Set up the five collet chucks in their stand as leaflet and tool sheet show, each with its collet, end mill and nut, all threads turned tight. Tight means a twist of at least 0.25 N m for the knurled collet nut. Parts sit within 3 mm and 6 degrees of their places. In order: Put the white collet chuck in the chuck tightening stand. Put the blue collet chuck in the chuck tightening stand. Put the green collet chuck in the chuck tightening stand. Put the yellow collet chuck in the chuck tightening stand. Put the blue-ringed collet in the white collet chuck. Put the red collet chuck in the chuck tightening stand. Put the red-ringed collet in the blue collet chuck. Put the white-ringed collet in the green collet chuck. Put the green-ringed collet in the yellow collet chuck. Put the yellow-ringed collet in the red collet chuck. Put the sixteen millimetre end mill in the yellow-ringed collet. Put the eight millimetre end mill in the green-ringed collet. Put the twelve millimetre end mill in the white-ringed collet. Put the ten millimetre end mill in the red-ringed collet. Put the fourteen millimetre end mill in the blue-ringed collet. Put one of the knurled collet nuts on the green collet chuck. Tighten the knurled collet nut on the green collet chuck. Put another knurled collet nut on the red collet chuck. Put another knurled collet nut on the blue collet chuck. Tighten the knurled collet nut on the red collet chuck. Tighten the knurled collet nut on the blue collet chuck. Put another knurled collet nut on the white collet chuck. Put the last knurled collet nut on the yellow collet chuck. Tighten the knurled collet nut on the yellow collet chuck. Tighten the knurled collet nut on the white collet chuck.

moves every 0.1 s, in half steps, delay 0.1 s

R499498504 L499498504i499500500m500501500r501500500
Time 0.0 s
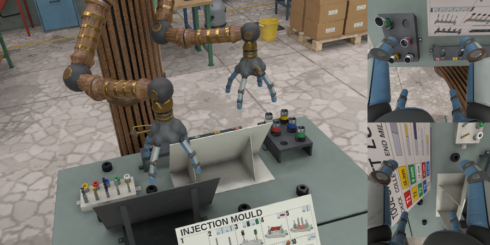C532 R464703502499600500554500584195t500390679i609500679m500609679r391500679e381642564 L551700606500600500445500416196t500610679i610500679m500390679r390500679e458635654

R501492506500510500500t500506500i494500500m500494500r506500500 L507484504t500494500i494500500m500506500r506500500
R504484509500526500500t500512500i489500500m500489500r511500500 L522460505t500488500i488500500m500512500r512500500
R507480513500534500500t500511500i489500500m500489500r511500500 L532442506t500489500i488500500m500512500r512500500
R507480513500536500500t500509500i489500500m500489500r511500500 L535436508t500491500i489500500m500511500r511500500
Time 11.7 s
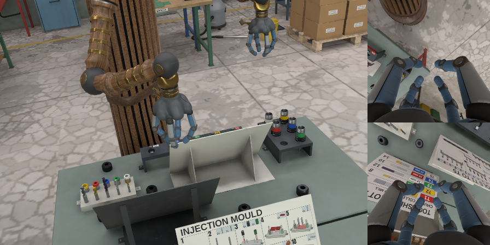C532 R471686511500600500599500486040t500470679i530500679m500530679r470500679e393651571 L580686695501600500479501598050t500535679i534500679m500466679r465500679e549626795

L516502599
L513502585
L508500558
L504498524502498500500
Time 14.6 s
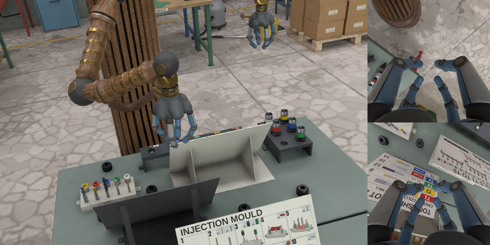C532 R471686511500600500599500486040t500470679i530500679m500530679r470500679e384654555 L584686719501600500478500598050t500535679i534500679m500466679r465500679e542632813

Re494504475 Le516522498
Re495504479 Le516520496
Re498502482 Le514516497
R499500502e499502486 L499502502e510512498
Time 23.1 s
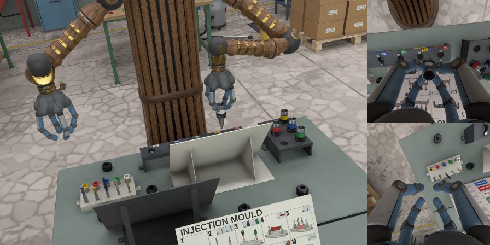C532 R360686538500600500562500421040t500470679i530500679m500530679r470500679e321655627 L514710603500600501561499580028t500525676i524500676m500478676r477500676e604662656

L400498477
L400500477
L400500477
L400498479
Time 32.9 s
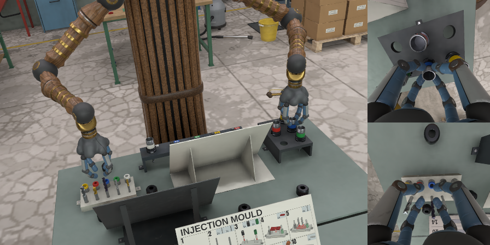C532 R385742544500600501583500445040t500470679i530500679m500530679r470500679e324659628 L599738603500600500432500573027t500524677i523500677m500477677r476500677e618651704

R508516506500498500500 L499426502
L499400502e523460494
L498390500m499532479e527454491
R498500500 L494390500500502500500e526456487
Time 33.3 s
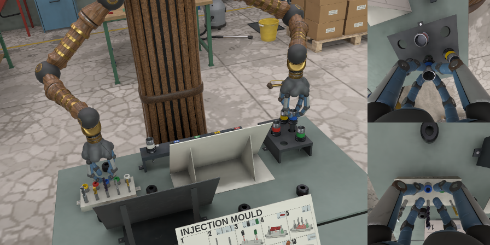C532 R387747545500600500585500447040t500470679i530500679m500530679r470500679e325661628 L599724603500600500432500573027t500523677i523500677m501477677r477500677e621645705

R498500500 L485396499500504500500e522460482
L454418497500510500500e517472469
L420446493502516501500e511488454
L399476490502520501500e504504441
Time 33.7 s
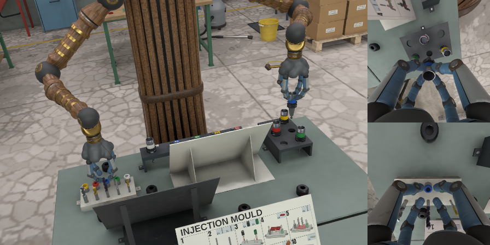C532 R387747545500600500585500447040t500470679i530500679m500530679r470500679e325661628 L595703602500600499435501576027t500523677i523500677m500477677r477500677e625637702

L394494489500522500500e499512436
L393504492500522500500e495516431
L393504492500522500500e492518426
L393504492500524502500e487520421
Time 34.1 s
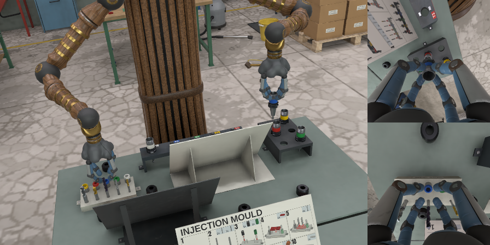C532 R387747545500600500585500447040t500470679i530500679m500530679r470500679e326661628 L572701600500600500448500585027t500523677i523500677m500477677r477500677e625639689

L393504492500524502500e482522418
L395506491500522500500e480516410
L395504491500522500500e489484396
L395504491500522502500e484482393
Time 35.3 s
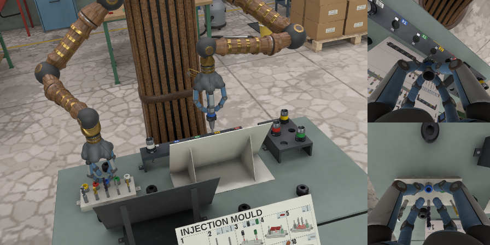C532 R387747545500600500585500447040t500470679i530500679m500530679r470500679e325661628 L503707593501600500497500600027t500523677i523500677m500477677r477500677e600647628

L397504491499522502500e416508428
L397504492499522502500e413504431
L399504492499522502500i467501477r534501477e412502437
L405506493499522502500e415500447
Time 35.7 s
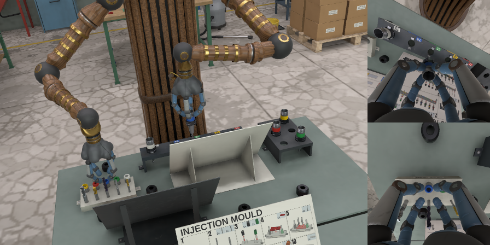C532 R387747545500600500585500447040t500470679i530500679m500530679r470500679e325661628 L479709590501600500514500599027t500523677i523500677m500477677r477500677e580649611

L416508494499520502500e424500459
L439510496499514502500e446500472
L467510498499508502500
L487506499
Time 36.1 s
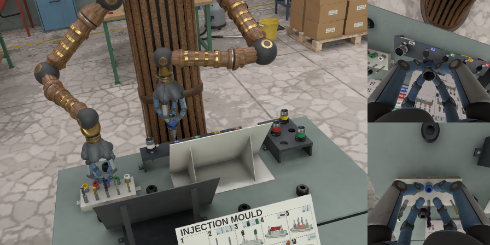C532 R386748545500600500585500447040t500470679i530500679m500530679r470500679e325661628 L461712589501600501528499596027t500523677i523500677m500477677r477500677e564649602

L496502501m500531480
hold
hold
hold
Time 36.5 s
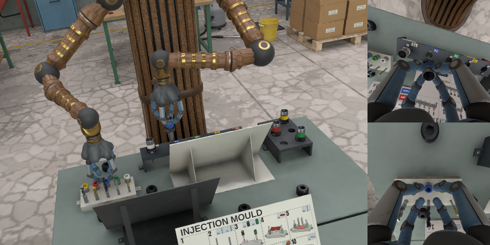C532 R387747545500600500585500447040t500470679i530500679m500530679r470500679e325661628 L459713588500600500529500596027t500523677i523500677m500477677r477500677e562650601

hold
hold
R499498502 L503494503
hold
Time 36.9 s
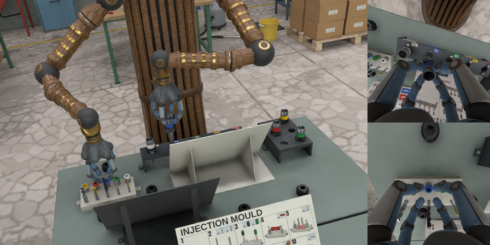C532 R386747545500600500585500447040t500470679i530500679m500530679r470500679e325661628 L459713588500600500529500596027t500523677i523500677m500477677r477500677e562650601

hold
hold
L503522505500502500500
L503548505
L503564505e498520515
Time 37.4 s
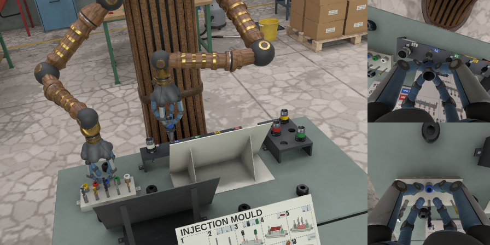C532 R386747545500600500585500447040t500470679i530500679m500530679r470500679e325661628 L459715588500600500529500596027t500523677i523500677m500477677r477500677e562651602

L503564503e497518513
L503558503e497518511
L502544501
L502530501
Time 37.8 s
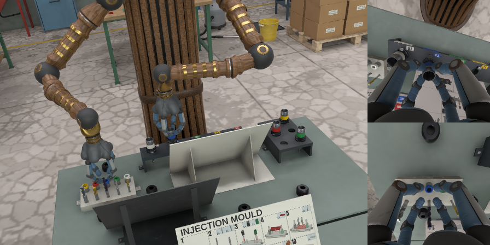C532 R386748545500600500585500447040t500470679i530500679m500530679r470500679e325661628 L459730589500600500530500595027t500523677i523500677m500477677r477500677e562655605

L501520504
L501508504
hold
hold
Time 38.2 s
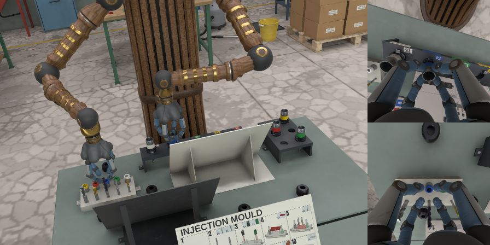C532 R386747545500600500585500447040t500470679i530500679m500530679r470500679e325661628 L459735589500600500530500595027t500523677i523500677m500477677r477500677e562658607

L502502501t500488494i482501490m500517491r518501490
Lt500501500i499500500m500501500r501500500
Li501500500m500499500r499500500
L503498503t500501500i501500500m500499500r499500500
L503472503t500501499i501500499m500498499r498500499
L505442503t500502499i502500499m500498499r498500499
L525424502500502500500t500507500i507500500m500493500r492500500e523464484
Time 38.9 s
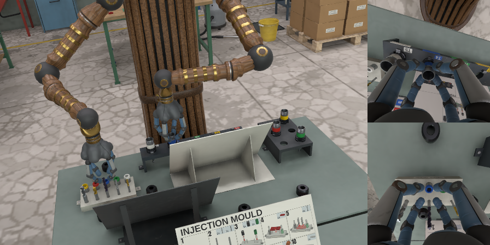C532 R386748545500600500585500447040t500470679i530500679m500530679r470500679e325661628 L459733589500600500530500595033t500526678i526500678m501474678r474500678e562657607

L550424502t500508501i508500501m500493501r492500501
L580448499500504498500t500506502i506500502m500494502r494500502
L601478500502506500500i503500501r497500501
L611498499502506500500t500501501e594474545
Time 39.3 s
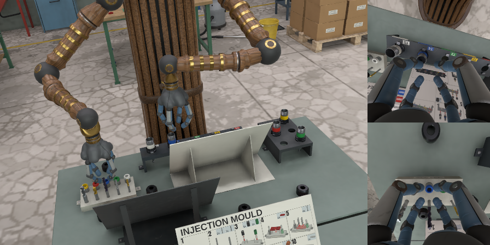C532 R386747545500600500585500447040t500470679i530500679m500530679r470500679e325661628 L469719588500600499532501595047t500533678i533500678m501467678r467500678e572650607

L611504499500506500500m499499500e591470550
L611506497500504498500e585470553
L609506498501504498500e580470556
L609506498501506498500m500499500e574468558
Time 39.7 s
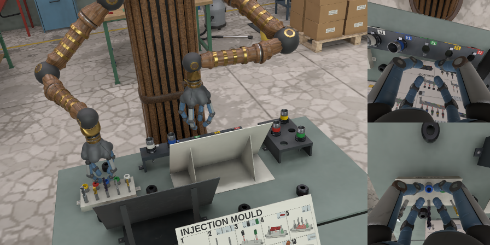C532 R386747545500600500585500447040t500470679i530500679m500530679r470500679e325661628 L493719587499600499536501593049t500534679i534500678m500466679r466500678e593645618

L609506500502506500500e573466562
L609506500502506500500e568466566
L609506500i501500500e561464565
L609506498500504498500e557462564
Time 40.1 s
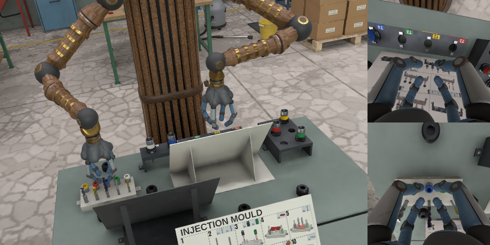C532 R386747545500600500585500447040t500470679i530500679m500530679r470500679e325661628 L516721586500600500540500592050t500534679i534500678m500465679r466500678e609637633

L609506498500506500500e551464566
L609506498500506500500e544464563
L609506498500506498500e540464560
L609506500500504498500e535464557
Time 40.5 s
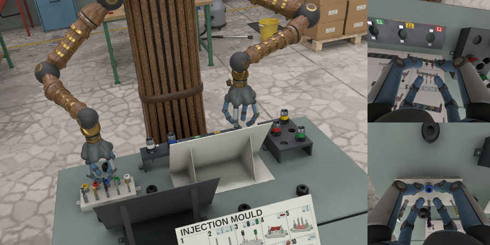C532 R386747545500600500585500447040t500470679i530500679m500530679r470500679e325661628 L540722585499600500544500590050t500534679i535500678m500465679r466500678e621629648

L607506500500504500500
L607506498500506500500
R500498502 L609506498500506500500
L609506498500504498500
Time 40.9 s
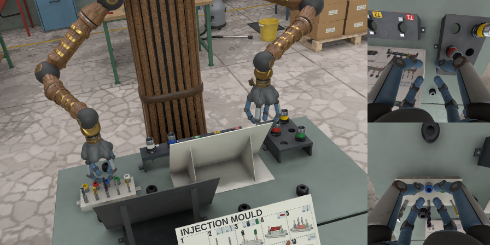C532 R386747545500600500585500447040t500470679i530500679m500530679r470500679e325661628 L564724585500600500547500588050t500534679i535500678m500465679r466500678e628622661

L607504498500504498500e514472534
L605504499500506500500e512476530
L602506497500506500500e509482527
L586504499e507486519
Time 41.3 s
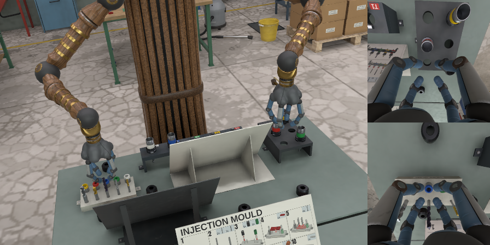C532 R386747545500600500585500447040t500470679i530500679m500530679r470500679e325661628 L587726584499600500551500586050t500534679i535500678m500465679r466500678e632617670

L566502500500502498500
L543500500
L523498501
hold
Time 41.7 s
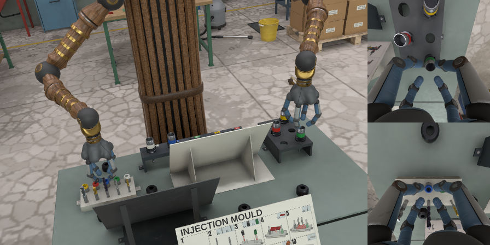C532 R387747545500600500585500447040t500470679i530500679m500530679r470500679e325661628 L603727583499600500553500585050t500534679i535500678m500465679r466500678e633615674

L500500502
hold
hold
hold
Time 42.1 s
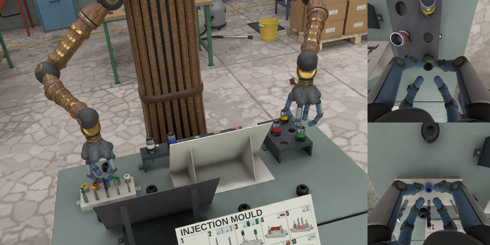C532 R386747545500600500585500447040t500470679i530500679m500530679r470500679e325661628 L604727583500600500553500585050t500534679i535500678m500465679r466500678e633615675

L499498502500502500500
L499502502500508500500t500499500i499500500m500501500
L498512500500518500500t500495498i493500498m500507498r506500498
L496522501500526500500t500498500i499500500m500502500r501500500
L497524503500530500500t500496499i496500499m500504499r505500499
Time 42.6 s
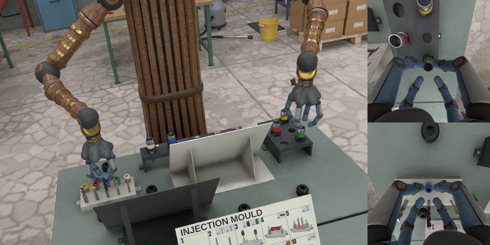C532 R387747545500600500585500447040t500470679i530500679m500530679r470500679e325661628 L604728583500600500558500581047t500533679i533500678m500467678r467500678e633615674

L499524502500530500500t500492497i490500496m500510496r511500496
L499524502498530500500t500501501i501500501m500499501r499500501e496502484
L499524502498530500500t500498502i499500502m500501502r500500502
L499522502500526498500t500500502i497500503m500499503r499500503
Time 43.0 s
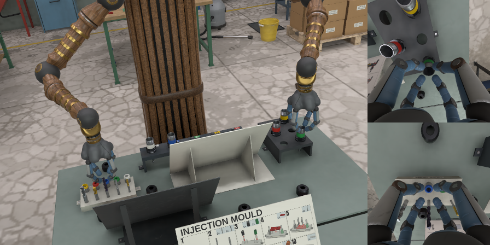C532 R387747545500600500585500447040t500470679i530500679m500530679r470500679e325661628 L603734583500600500575500566033t500527677i526500676m500474676r474500676e632616672

L499516502500518498500t500496500i497500501m500503501
Lt500494500i495500500m500505500r505500500
Li499500500m500505500r505500500
Lt500496498i492501496m500506497r506500497
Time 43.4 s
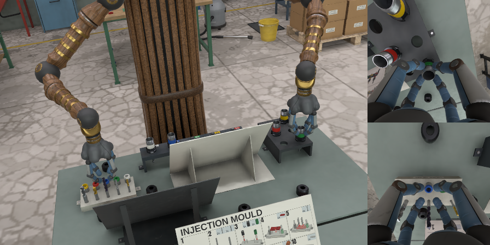C532 R387747545500600500585500447040t500470679i530500679m500530679r470500679e325661628 L603738583500600500584500554033t500526679i527500679m500474679r473500679e632617671

Lt500490493i481501490m500516491r515500491
Lt500487491i478501488m500519488r518500489
L500494500t500489494i481501491m501516491r515500492
L500488502500502500500t500486493i478500488m501520489r519500490
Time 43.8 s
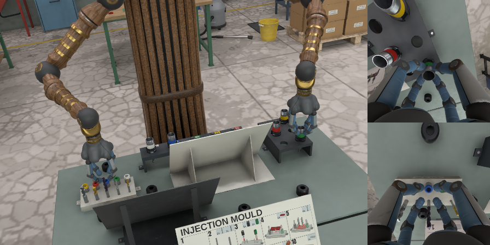C532 R387747545500600500585500447040t500470679i530500679m500530679r470500679e325661628 L603738583500600500584500555029t500524678i524500678m500476678r476500677e631617671

L499468502t500483490i473500484m501524485r524500486
L499440502t500480488i469500480m500528482r527500483
L499412502t500478487i466500478m500531480r530500481
L499394502t500477485i465500476m500532478r532500479e512436507
